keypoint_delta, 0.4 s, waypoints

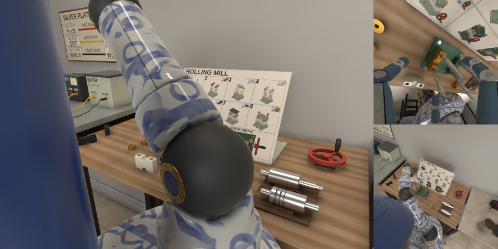R -76 258 768, 27 95 -17, 77 -32 -55, 119, tips 0 -67 147, 59 34 147, -59 34 147. Base. Camera 383, -1 33 94, 100 4 0

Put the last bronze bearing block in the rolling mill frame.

R488470413483492515478520510t500500500i500500500m500500500 B500500500
